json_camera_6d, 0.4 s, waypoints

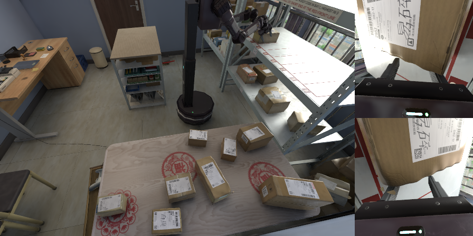R 917 -822 1538, 59 50 64, 80 -47 -37, 67. L 899 -955 1659, 58 49 65, -80 46 38, 67. Base. Camera 1681, -2 -66 -75
{"right": {"position": [0.917, -0.822, 1.538], "rotation": [-0.112, -0.733, 0.671, 0.802, -0.465, -0.375], "gripper": 0.067}, "left": {"position": [0.899, -0.955, 1.659], "rotation": [0.115, 0.743, -0.659, -0.803, 0.460, 0.379], "gripper": 0.067}, "base": [0.000, 0.000, 0.000]}

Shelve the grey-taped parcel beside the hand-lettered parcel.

{"right": {"position": [0.859, -0.788, 1.507], "rotation": [-0.112, -0.733, 0.671, 0.801, -0.465, -0.375], "gripper": 0.067}, "left": {"position": [0.793, -0.960, 1.655], "rotation": [0.115, 0.743, -0.659, -0.803, 0.460, 0.378], "gripper": 0.067}, "base": [0.000, 0.000, 0.000]}
